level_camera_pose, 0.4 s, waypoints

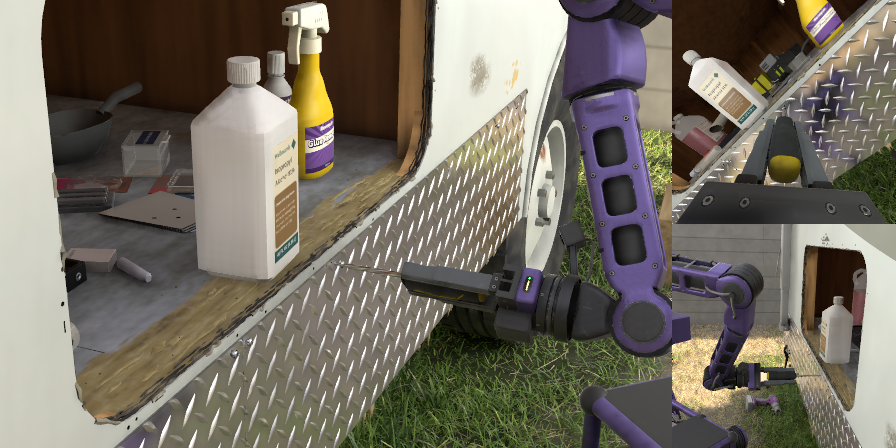R 88 483 1040, -91 0 42, 27 77 58, 28. Camera 461, 0 37 93, 100 0 0
R522621510409500542527577558028

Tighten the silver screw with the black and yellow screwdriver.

R521621511409500542515593532000
